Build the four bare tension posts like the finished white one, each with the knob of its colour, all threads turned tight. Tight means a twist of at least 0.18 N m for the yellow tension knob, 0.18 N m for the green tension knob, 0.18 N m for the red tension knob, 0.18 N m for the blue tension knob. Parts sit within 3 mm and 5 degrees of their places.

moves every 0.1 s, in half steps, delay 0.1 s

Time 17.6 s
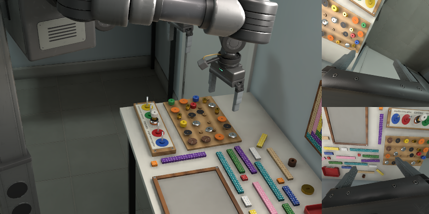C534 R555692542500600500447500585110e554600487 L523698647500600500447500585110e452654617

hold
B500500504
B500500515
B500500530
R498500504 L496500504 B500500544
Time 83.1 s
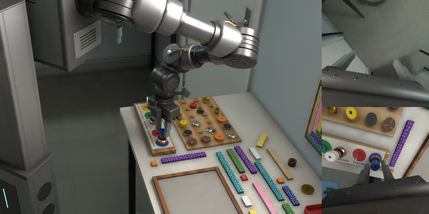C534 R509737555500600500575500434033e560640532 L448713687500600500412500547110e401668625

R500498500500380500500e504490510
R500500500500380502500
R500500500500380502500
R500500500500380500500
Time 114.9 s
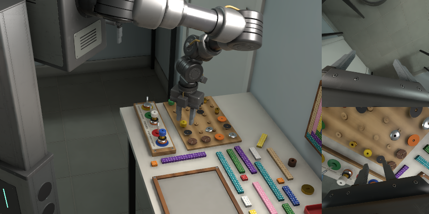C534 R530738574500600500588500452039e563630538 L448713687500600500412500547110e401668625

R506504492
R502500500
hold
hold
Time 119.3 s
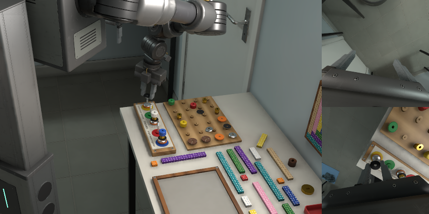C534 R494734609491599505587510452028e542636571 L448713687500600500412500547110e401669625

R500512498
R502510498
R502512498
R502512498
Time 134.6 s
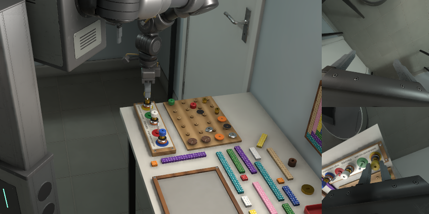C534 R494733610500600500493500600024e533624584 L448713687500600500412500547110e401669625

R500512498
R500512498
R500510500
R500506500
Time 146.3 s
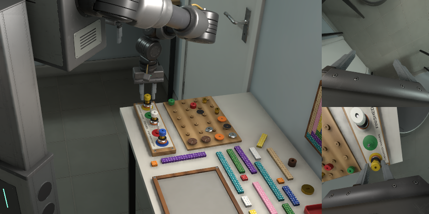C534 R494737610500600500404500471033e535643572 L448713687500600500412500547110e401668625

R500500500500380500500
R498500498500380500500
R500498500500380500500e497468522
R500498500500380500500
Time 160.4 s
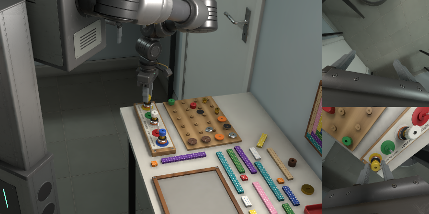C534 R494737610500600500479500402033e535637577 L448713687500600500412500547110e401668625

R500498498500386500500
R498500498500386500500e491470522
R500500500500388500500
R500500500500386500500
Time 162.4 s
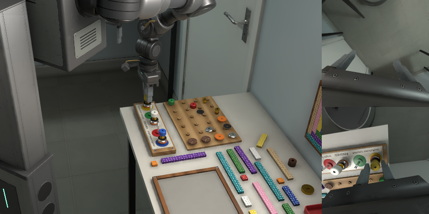C534 R494737610500600500464500593033e531625586 L448713687500600500412500547110e401668625

hold
R500500500500500500467
hold
hold
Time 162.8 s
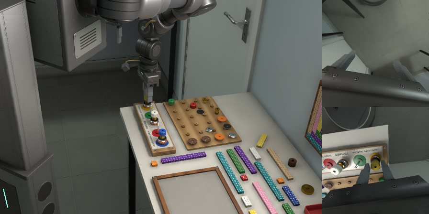C534 R494737610500600500464500593029e531625585 L448713687500600500412500547110e401668625

hold
R500500500500504500500
R500500500500538500500
R500500500500582500500
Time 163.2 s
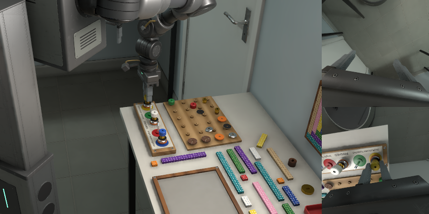C534 R494737610500600500467500594025e531625585 L448713687500600500412500547110e401668625

R500500500500610500500
R500500500500620500500
R500500500500620500500
R500500500500620500500
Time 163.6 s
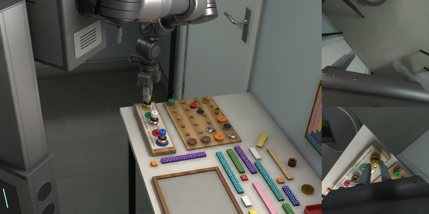C534 R494737609500600500541500591025e534630582 L448713687500600500412500547110e401668625

R500500500500620500500
R500500502500622500500
R500500502500622500500
R500500502500620500500
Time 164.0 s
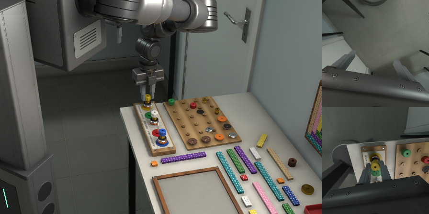C534 R494737609500600500595500531025e535637577 L448713687500600500412500547110e401668625

R500500502500620500500
R502500502500618500500e501520486
R502500502500620500500
R502500502500620500500
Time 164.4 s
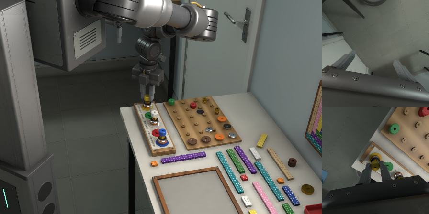C534 R494737609500600500587500451025e535642573 L448713687500600500412500547110e401668625

R502500502500622500500e498510494
R502500500500620500500
R502500500500620498500e500498502
R502500500500620498500
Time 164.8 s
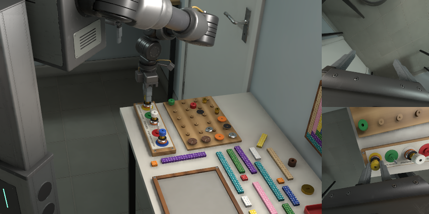C534 R494737609500600500521500402025e535645571 L448713687500600500412500547110e401668625

R502500500498620500500e500496504
R502500500500620500500e500500500
R502500500500620500500e500494504
R502500500498620500500e500496502
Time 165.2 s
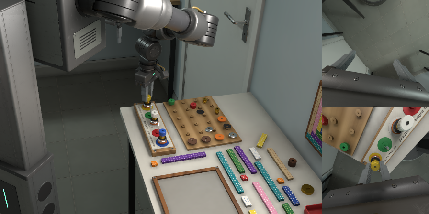C534 R494737610500600500442500419025e535645571 L448713687500600500412500547110e401668625

R502500498498620500500e500496504
R502500498498618500500e500500500
R502500498500596500500e500496504
R502500498500568500500
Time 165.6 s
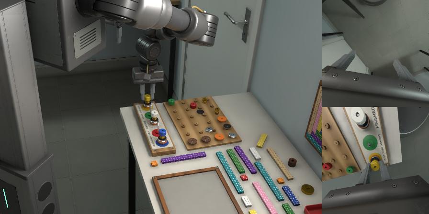C534 R494737610500600500401500487025e535645571 L448713687500600500412500547110e401668625

R502500498500550500500
R502500498500544500500
R502500498500542500500
R502500498500542500500
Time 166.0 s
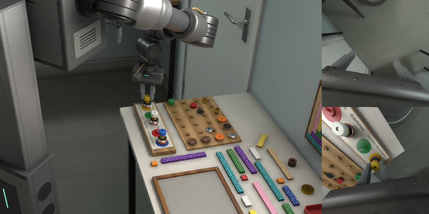C534 R494737610500600500403500523025e535646571 L448713687500600500412500547110e401668625

R500500498500530500500
R502500500
R502500500500504500500
hold
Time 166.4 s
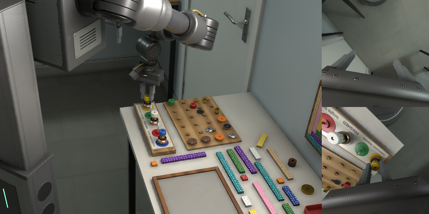C534 R494737609500600500408500539025e535648570 L448713687500600500412500547110e401668625

hold
R502500500500510500500
R502500500500520500500e500498502
R502500500500518498500
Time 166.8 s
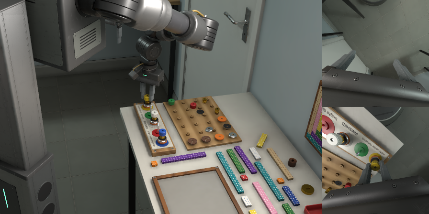C534 R494737610500600500410500544025e535648570 L448713687500600500412500547110e401668625

hold
hold
hold
R502500500500510500500
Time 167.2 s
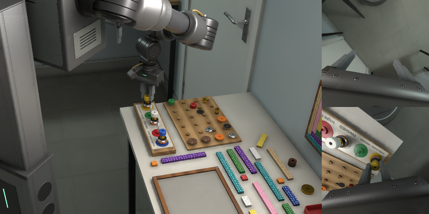C534 R494737610500600500413500549024e535647570 L448713687500600500412500547110e401668625

R502500500500520500500
R500500498500518500500
R500500498
hold
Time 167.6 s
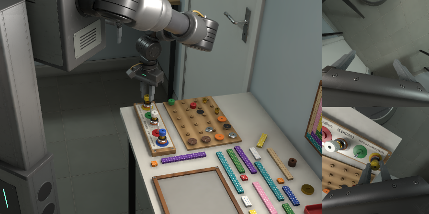C534 R494737610500600500418500557025e535648570 L448713687500600500412500547110e401668625

hold
R500500498500502500519
hold
hold
hold
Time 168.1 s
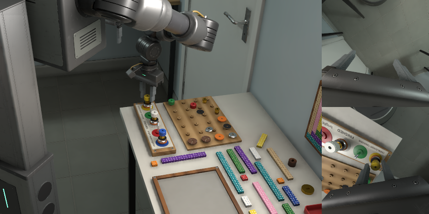C534 R494737609500600500418500557041e535648569 L448713687500600500412500547110e401668625

R500488500500486500500
R502468498500462500500e515458519
R519458489500438500500e529442513
R543466474500420500500e545448490
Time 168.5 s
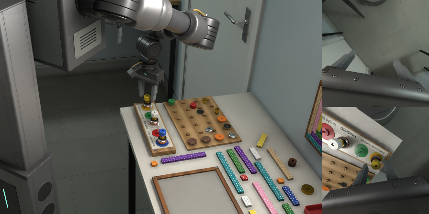C534 R494734609500600500412500548043e536645571 L448713687500600500412500547110e401668625

R564482459498406500500e556460465
R576494452500398500500e558466453
R579502450500394500500e557468447
R579506450500392500500e553474441
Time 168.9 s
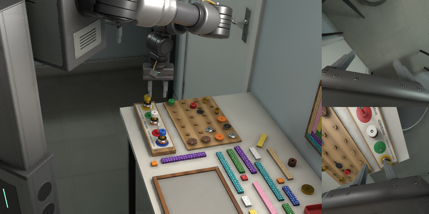C534 R506730602500600500401500487043e546636565 L448713687500600500412500547110e401668625

R579510450500392500500e547480436
R579512450500394500500
R579514450500392500500
R579516450500390500500
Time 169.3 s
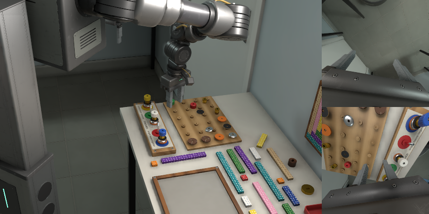C534 R522732592500600500435500424043e556631553 L448713687500600500412500547110e401668625

R579516450500392500500
R579516450500392500500
R578514452500392500500e524472455
R579514450500392500500e522470459
